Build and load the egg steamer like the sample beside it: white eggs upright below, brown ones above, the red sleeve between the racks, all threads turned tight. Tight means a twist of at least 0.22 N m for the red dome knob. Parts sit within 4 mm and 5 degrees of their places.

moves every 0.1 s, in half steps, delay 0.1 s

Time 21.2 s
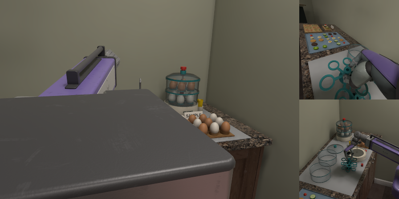C515 R424561461473590467422500563002t515531621i516563622m507533570r492529564l483531556e461521438

R590422534498514499500
R590422534498514499500
R590422534500514500500
R591422532500514500500
R593424530500514500500
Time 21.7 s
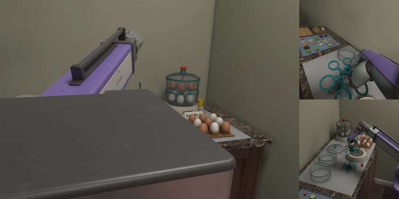C515 R448541470468590471431500573002t515531621i516563622m507533570r492529564l483531556e482502443

R595428530500514500500
R599434532500514500500
R603444533500516500500
R603458533500516500500
R597472531498514499500t503514495
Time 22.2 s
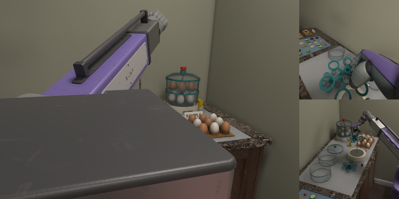C515 R468526477465590474440499580002t515531621i516563622m507533570r492529564l483531556e498491447

R585486527500510497500
R569498522501508498500
R547512514
R527526508500504500500
R509528502
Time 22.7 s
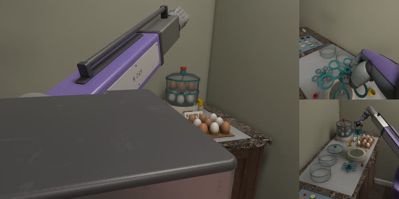C515 R487523483463590477447499585002t517531621i516563622m507533570r492529564l483531556e514488451

Rt500514495
hold
hold
hold
hold
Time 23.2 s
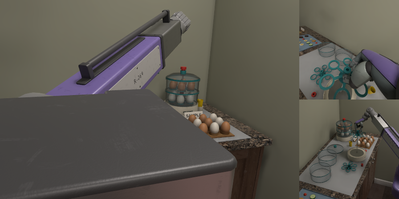C515 R489527484463590477448500585002t516531621i516563622m507533570r492529564l483531556e514492452

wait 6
R498500499
hold
hold
hold
hold
R500498500502500501500
R502500501504500501500
R502502501
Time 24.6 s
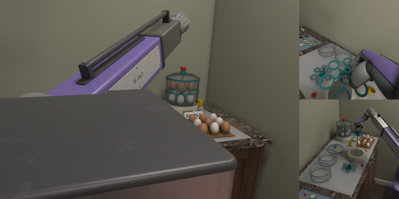C515 R488527484463590478448499585002t516531621i516563622m507533570r492529564l483531556e514492452

R502504501
R500506500
R501506498
R500506497
R500504497
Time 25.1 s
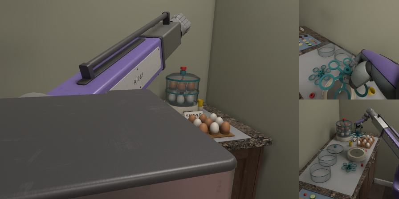C515 R489529484463590479448498585002t516531621i516563622m507533570r492529564l483531556e515493451

R498506499
R500508500
R500510500
R501510498
R500508497
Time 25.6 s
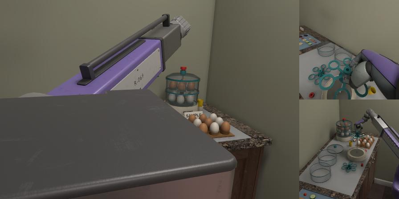C515 R489531484463590479448498585002t516531621i516563622m507533570r492529564l483531556e514495451

R500508497
R500508500
R500510500
R500510500
R500508497
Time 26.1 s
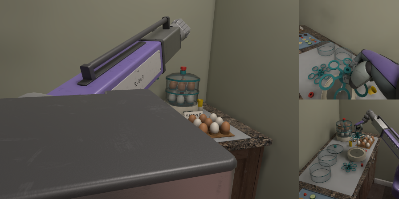C515 R489533484463590479448498585002t516531621i516563622m507533570r492529564l483531556e514497451

R500504497
R500502497
hold
hold
hold
R500524500
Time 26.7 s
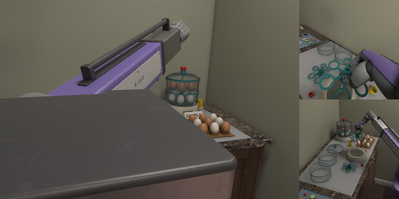C515 R489535484463590479448498585002t516531621i516563622m507533570r492529564l483531556e514498451

R500552500500498500500
R500576500
R501584498500498500500
R500588497500498500500
R498592499500496500500
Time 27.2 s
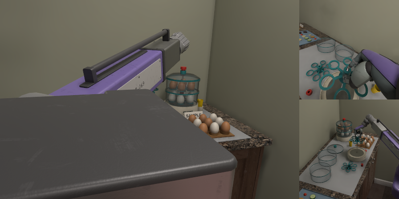C515 R489547484463590478447498585002t516531621i516563622m507533570r492529564l483531556e515509451

R500590500
R500590500
R501582498501498498500
R500576497
R500562497
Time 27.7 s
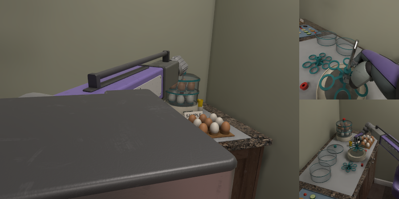C515 R489569484463590478445498583002t516531621i516563622m507533570r492529564l483531556e515528452

R500548500500498500500
R500536500t500513496i502485496
R500526500
R500514497
hold
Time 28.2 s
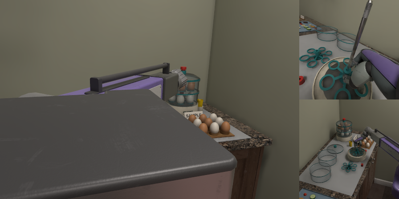C515 R489582484463590477444498583002t515531622i516563622m507533570r492529564l483531556e515538452

hold
hold
Rt501511497i502489498
Rt500504499i500496499r500500499
Rt500499500i500500499r500499500
R500500500i500501500r499500500
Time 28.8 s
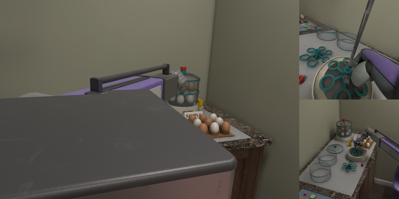C515 R489582484463590477444498583003t515530622i516563622m507533570r493529564l483531556e515538452

Rt500499500i500501500r500501500
Ri500501500r500501500
Rt500497500i500503500
Rt500496500i500505500r500500499
Rt500496500i500504500m500500502r500500501l500500502
Rt500497500i500503500m500500506r499500507l499500506
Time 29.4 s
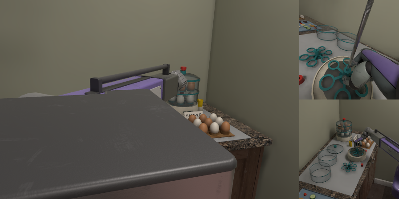C515 R489582484463590477444498583008t515527622i516567623m507533570r493529565l483531556e515538452

Rt500498500i500502500m500500509r499501506l500499507
Ri499502500m500502508r499500504l500500506
R498496499m500501505r500501503l500500506
R500482497m500501503r500501503l500500505
R501466498i500501500m499501503r500501503l500500505
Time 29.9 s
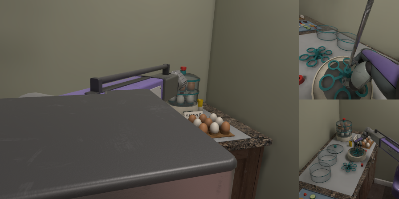C515 R489582484463590477444498583014t515524622i515571623m507534580r492530572l483531564e515538452

R506460502m499501503r499501503l500501502
R508464506m500501503r499501503l500501502
R508476506m500501503l500501502
Rm500501503l500501502
Rm500501503l500501502
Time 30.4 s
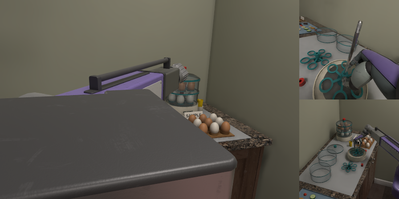C515 R490574485463590477444498583015t515523622i515572623m507535584r491532577l482531569e516532453

R500500497m500501502
hold
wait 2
Rt500496501i500505501m499502504
Rt500486502i502515500m499511518
Rt500475502i505524498m498536533
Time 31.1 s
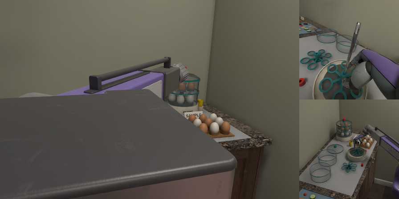C515 R490574485463590477444498583020t515521622i515575623m506537589r491532578l482532570e516532453

Rt500473499i508525496m502556530
Rt500480498i504518496m502548517
Ri503509498m500535504
Rm500517499
hold
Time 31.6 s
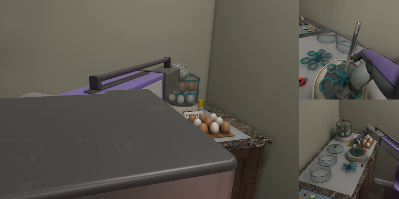C515 R490574485463590477444498583093t515491622i523603619m507599624r491532578l482532570e516532453

R503500502501502498500t500501500i500498501m500499500
R516502522504508495500t500505500i500495502m500494500
R532506547507514488500t500508500i500492502m500490500
R548510572509522482500t500510500i500491503m500489500
R557516586511528476500t500511500i500491502m500489500
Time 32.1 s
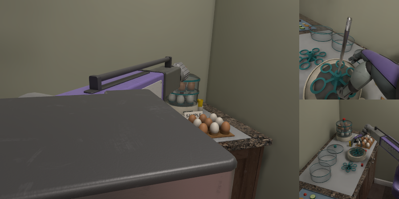C515 R494575491467592482449499586085t515497622i524597621m507596623r491532578l482532570e517532455

R564518594512530474500t500511500i500493502m500489500
R566520595512530471500t500511500i500492501m500490500
R564520597511530473500t500509500i500493501m500495500
R561520595509530472500t500506500i500495500m500497500
R556518588508528473500t500502500
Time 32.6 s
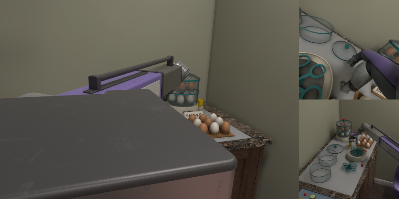C515 R510580514484599495471500596056t515512622i523585623m507582623r491532578l482532570e519532467

R550516576507526475500t500499500
R540514560505520481500t500500499i500497500m500499500
R529510545504516485500t500501499i500499500m500497499
R516506525t500510499i500495500m500494499r500499497l501500498
Rt500501500i500499500m500501500r500499500l500500501
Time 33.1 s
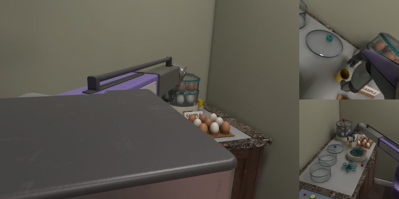C515 R521584530499600500488500599051t515514622i523582623m506579622r491532578l482532570e519534479

Rt500504500i500498500m500499500r500499499l501500500
Rt500496501i500501500m500503501r500500501l500500502
hold
R498498499t500497500m500502500
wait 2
Rr500500499
R500508497
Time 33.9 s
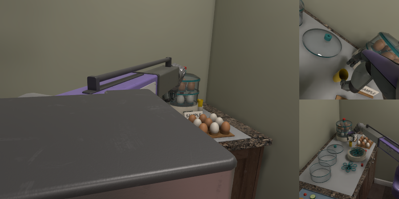C515 R521585531500600500488500599051t515515622i523580623m507581623r491531579l482532570e519534480

R500528497500500497500
R500540497
R498542499
R498528499
R500514497
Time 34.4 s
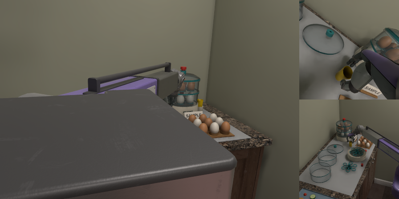C515 R521592531501600500488500599051t515515622i523580623m507581623r491532578l482532570e518540480

R501502498
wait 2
Rt500501500i500499500m500499500
Rt500505500i500496500m500495500
Rt500508500i500492500m500492500
Rt500510500i500490500m500490500
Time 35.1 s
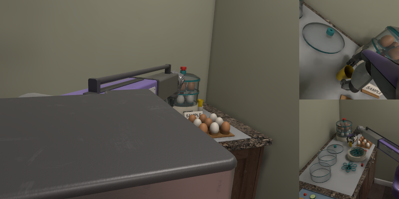C515 R521593531501600500488500599045t515517622i523578623m507578623r491532578l482532570e518542480

Ri500494500m500490500
Rt500505500i500494500m500495500
Rt500500499i500497499m500500499
Rt501506498i500496499m500498499r500499496l501500498
Rl502499496
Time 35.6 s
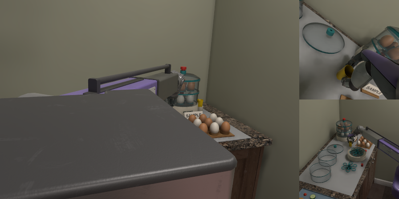C515 R521593531501600500488500599034t515521622i524570623m507571623r491532578l482532570e518542480

Rt501508498i499495499m500497499r500499496
Rr500499496l502500496
R500488497i499495500r500499496l502500496
R498476496r500499496l501500496
R498464486500504500500r500499496l501500497
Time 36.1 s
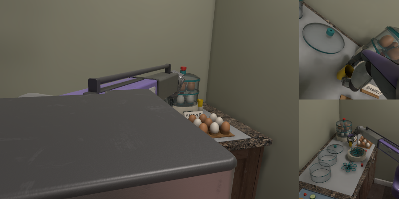C515 R521592530501600500488500599033t515523622i524570623m507570622r491530573l484531563e518541480

R497462470500506500500r500499496l500500497
R496464446500508500500t500507499r500499496
R495470424500510500500r500499496
R493480404499512502500
R493486394499514502500
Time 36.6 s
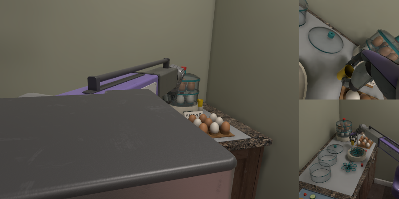C515 R520584519501600500494500600033t515522622i524570623m507570622r492528568l483531559e516535471

R492488398500514500500
R493490407500512500500
R494494422500508500500
R497498438499506502500
R498508460499506502500
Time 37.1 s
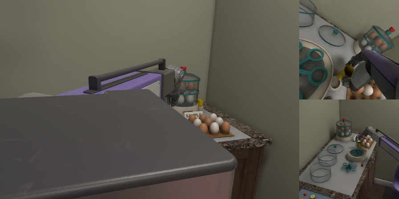C515 R519583498500600501504499600033t515522622i524570623m507570622r492528568l483531559e511533448

R498516476
R499514492
R500506497
hold
hold
hold
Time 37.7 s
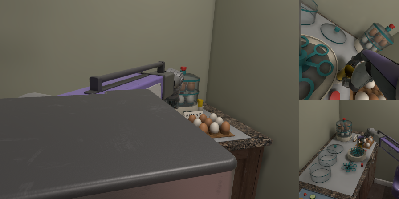C515 R518585493500600500506500600033t515522622i524570623m507570622r492528568l483531559e510535443

R501500498502500501500
R502504497505500504500
R502508497505500504500
R501508498
R500506500
R498504499t502508498r500501498
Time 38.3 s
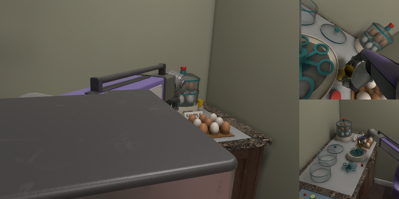C515 R519587493498600502506498600033t515522622i524570623m507570622r492528568l483531559e511537442

R500506497
R500508497
R500508500t501506499m500498500r500501497
R500508500t500505499i500496499m500499500r500501499l501500502
R500508500
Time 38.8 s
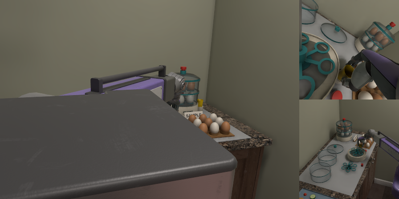C515 R519589493498600502506498600033t516522622i524570623m507570623r492529567l483531559e511538442

R500510497r500500501l501500503
R500510497
R498510499
R500506500
hold
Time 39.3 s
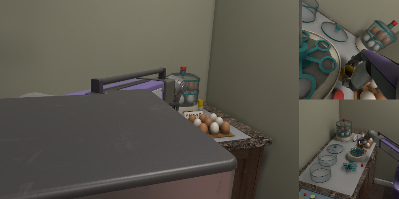C515 R518591493498600502506498600033t516522622i524570623m507570623r492529569l483530561e511540441

hold
Rt500504500i499497500
Rt500501500i500499500m500499500r500500499
Rt500499500i500501500m500501500r500500499l500500499
Rr499500500l500500499
Rt500499500i500501500m500501500r499500500l500500501
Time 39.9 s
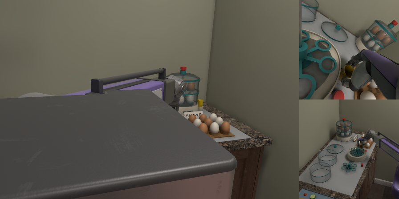C515 R519591493498600502506498600035t515521622i524571623m507571623r492529569l483530560e511541442

Rt500499500i500501500m500502500r501500500l500500501
Rt500497500i500503500m500503500r501500500
Rt500494500i500508500m500508500r500500502l500500502
Rt500493500i500509500m500508500r499500504
Rt500495500r499500505l500500505
Rt500498500r500500504l500500505
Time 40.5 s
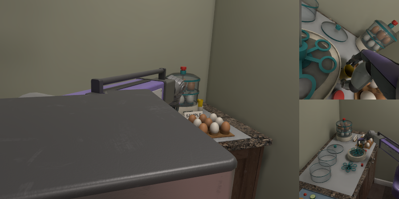C515 R519591493498600502506498600048t515516622i524579623m507579623r492529571l483530562e511541442

Rr500502505l500502507
R500496500r500501502l500502504
R500478500r499501502l500502504
R501460498
R507450500500502500500
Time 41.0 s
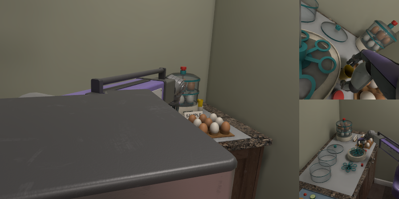C515 R519590493498600502506498600053t515514622i524582623m507581623r492531577l482532569e511540442

R517454508500504500500
R537464518500510500500
R558478529500516500500
R581486542498522499500
R595492550498526499500
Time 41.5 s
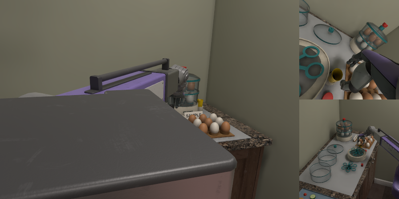C515 R525581496498600502512498599053t515514622i524582623m507581623r491531578l482532570e515532445

R606496556500528497500
R610498557500530497500
R610500557500530497500
R613504556500532497500
R612508555500532497500
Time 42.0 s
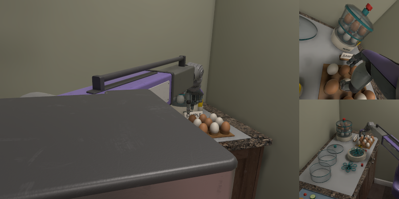C515 R550580509499600501534499594053t515514622i524582623m507581623r491531578l482532570e532531460

R610512554498532499500
R600518546498528499500
R588522540500526497500
R569522528500520497500
R551518519501516498500
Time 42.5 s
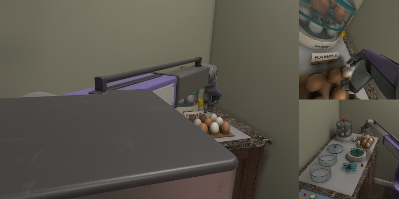C515 R575584521499600500556501583053t515514622i524582623m507581623r491531578l482532570e549533475

R528510509
R510504503501504498500
R498498499
hold
hold
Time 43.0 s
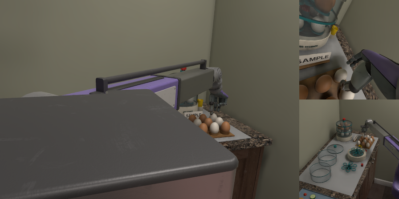C515 R582586524500600500562500579053t515514622i524582623m507581623r491531578l482532570e554536479

hold
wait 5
R498518499
R497540500
R499550502
R500542500
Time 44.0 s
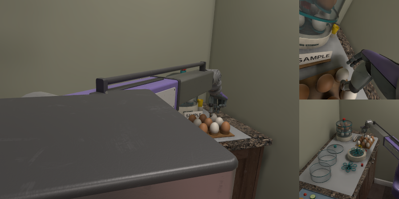C515 R582590524500600500562500579053t515514622i524582623m507581623r491531578l482532570e554539479

R500524497
R500508497
hold
hold
hold
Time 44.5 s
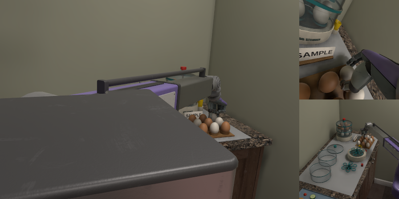C515 R582596524500600500562500579053t515514622i524582623m507581623r491531578l482532570e554544479

Rt500503500i500499500m500496500
Rt500507500i500495500m500493500
Rt500510500i500492500m500490500
Rt500509500i500490500m500495500
Rt500495500i500494500m500495500
Ri500494500m500499500
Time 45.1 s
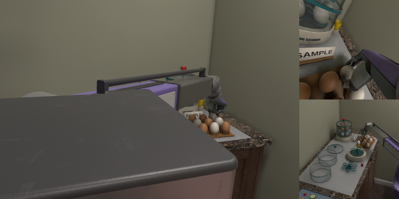C515 R582596524500600500562500579038t515520623i524573623m507573623r491531578l482532570e554544479

Rt500501499i499497500m500498500
Rt500508498i499495499m499496498r501499496l501499497
Rt500509499l502499496
Rt500508499i499494499m500494499r500499496
Rt500506499m500496500r500499496l501499496
